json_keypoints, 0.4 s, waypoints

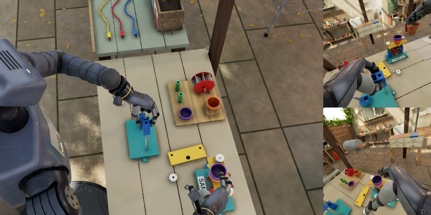R 500 -262 303, 7 76 -64, 100 -9 0, 96, tips 15 -12 123, 21 106 124, 4 106 125, -13 107 122, -28 104 102. L 425 45 232, -9 -38 -92, -96 26 -1, 21, tips 15 -29 124, 24 -65 125, 7 -65 125, -10 -43 56, -22 -42 51. Base. Camera 189 -553 1403, 23 46 -86, 91 -41 2
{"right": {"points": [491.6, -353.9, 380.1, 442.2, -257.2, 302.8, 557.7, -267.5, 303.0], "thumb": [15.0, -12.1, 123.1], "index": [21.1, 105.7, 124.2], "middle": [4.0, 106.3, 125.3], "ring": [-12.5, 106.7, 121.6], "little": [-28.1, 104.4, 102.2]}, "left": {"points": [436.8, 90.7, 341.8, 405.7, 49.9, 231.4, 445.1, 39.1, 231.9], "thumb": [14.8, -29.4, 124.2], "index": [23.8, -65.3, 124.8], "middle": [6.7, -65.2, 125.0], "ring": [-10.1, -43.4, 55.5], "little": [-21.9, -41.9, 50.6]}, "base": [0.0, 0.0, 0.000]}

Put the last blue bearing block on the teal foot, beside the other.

{"right": {"points": [491.5, -353.8, 380.2, 442.1, -257.1, 302.9, 557.6, -267.5, 303.1]}, "left": {"points": [436.3, 90.3, 234.0, 412.1, 47.6, 123.7, 437.6, 40.6, 124.0], "thumb": [16.2, -48.5, 118.1], "index": [22.6, -56.1, 122.2], "middle": [6.1, -55.5, 121.2], "ring": [-10.3, -43.7, 55.3], "little": [-21.1, -41.1, 51.2]}, "base": [0.2, 0.0, 0.000]}
